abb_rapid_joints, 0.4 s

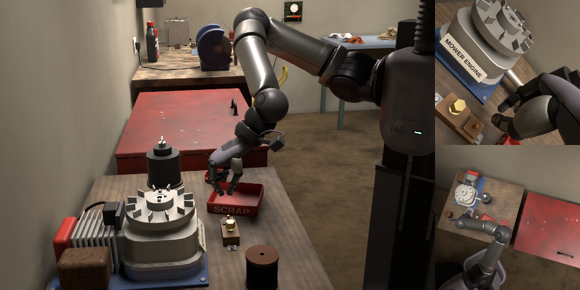R joints 142 53 28 125 67 70 -66, 465 -243 96, 2 2 -100, 71 -70 0, 0, tips 13 31 103, 14 48 104, 5 37 62, -8 34 55. Torso joints 725. Base. Camera 1072 286 502, -70 -63 -35, -66 75 -3
MoveAbsJ [141.8,53.4,28.5,125.1,66.5,70.5,-66.5], vmax, fine, tool0;
g_MoveTo 0.0;
Set_thumb [13.3,31.3,103.0];
Set_index [13.9,47.5,103.7];
Set_middle [5.0,36.6,61.8];
Set_ring [-8.4,33.8,55.2];
Set_torso [725.1];
Set_base [0.0,0.0,0.0];

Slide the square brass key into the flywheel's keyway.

MoveAbsJ [137.8,51.8,27.0,126.1,62.6,69.5,-62.8], vmax, fine, tool0;
g_MoveTo 5.7;
Set_thumb [12.4,26.2,104.2];
Set_index [12.2,52.7,105.0];
Set_middle [5.0,36.6,62.3];
Set_ring [-8.4,33.8,55.7];
Set_base [-0.1,0.1,0.0];
